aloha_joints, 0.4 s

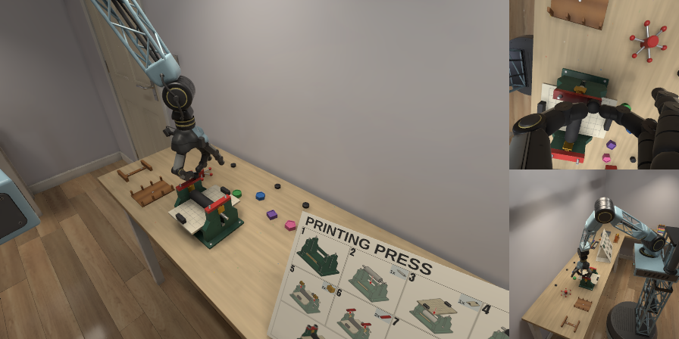R joints -33 54 -29 119 67 26 -53, 597 78 146, 0 1 -100, 100 5 0, 16, tips 0 -22 158, 30 104 171, 0 18 160, -30 105 171. Torso joints 749. Base. Camera 148 -519 640, 66 50 -56, 58 -81 -3
[-0.572, 0.943, -0.510, 2.077, 1.167, 0.452, -0.925, 0.10, 0.000, -0.022, 0.158, 0.030, 0.104, 0.171, 0.000, 0.018, 0.160, -0.030, 0.105, 0.171, 0.749, 0.000, 0.000, 0.000]

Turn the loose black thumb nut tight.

[-0.666, 0.994, -0.625, 2.078, 1.284, 0.540, -0.256, 0.01, 0.000, -0.014, 0.154, 0.030, 0.095, 0.177, 0.000, 0.005, 0.154, -0.030, 0.097, 0.175, 0.750, 0.000, 0.000, 0.000]
